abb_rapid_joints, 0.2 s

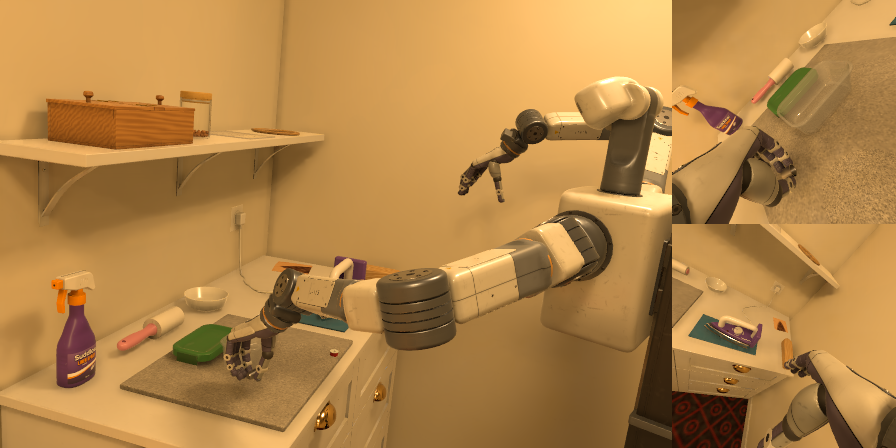R joints -5 128 26 122 -76 57 -130, 466 -279 377, 0 0 -100, 100 0 0, 96, tips 15 -12 123, 21 106 124, 4 106 125, -13 107 122, -28 104 102. L joints 47 79 -63 101 57 -45 39, 537 463 57, 0 0 -100, -99 -12 0, 12, tips 15 -33 124, 21 -60 126, 4 -60 125, -13 -54 121, -28 -56 110. Torso joints 719. Base. Camera -256 1225 594, 62 -76 -20, -76 -64 9
T_ROB_R: MoveAbsJ [-5.3,127.8,25.6,121.7,-76.3,57.3,-130.4], vmax, fine, tool0;
T_ROB_R: g_MoveTo 96.0;
T_ROB_R: Set_thumb [15.0,-12.0,123.1];
T_ROB_R: Set_index [21.1,105.6,124.2];
T_ROB_R: Set_middle [4.0,106.3,125.3];
T_ROB_R: Set_ring [-12.5,106.7,121.6];
T_ROB_R: Set_little [-28.1,104.3,102.2];
T_ROB_L: MoveAbsJ [47.4,79.4,-63.5,100.6,56.7,-45.0,39.2], vmax, fine, tool0;
T_ROB_L: g_MoveTo 11.8;
T_ROB_L: Set_thumb [14.7,-33.3,124.3];
T_ROB_L: Set_index [21.5,-60.2,126.0];
T_ROB_L: Set_middle [4.4,-59.8,125.0];
T_ROB_L: Set_ring [-12.6,-53.8,121.2];
T_ROB_L: Set_little [-27.9,-55.6,109.6];
Set_torso [719.0];
Set_base [0.0,0.0,0.0];

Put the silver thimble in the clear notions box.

T_ROB_R: MoveAbsJ [-5.4,127.8,25.6,121.7,-76.3,57.3,-130.4], vmax, fine, tool0;
T_ROB_L: MoveAbsJ [49.7,79.4,-62.7,98.3,68.7,-43.4,20.7], vmax, fine, tool0;
T_ROB_L: g_MoveTo 0.0;
T_ROB_L: Set_thumb [16.0,-46.4,120.4];
T_ROB_L: Set_index [20.6,-50.4,122.8];
T_ROB_L: Set_middle [4.7,-56.2,123.4];
Set_base [-0.1,0.1,0.0];
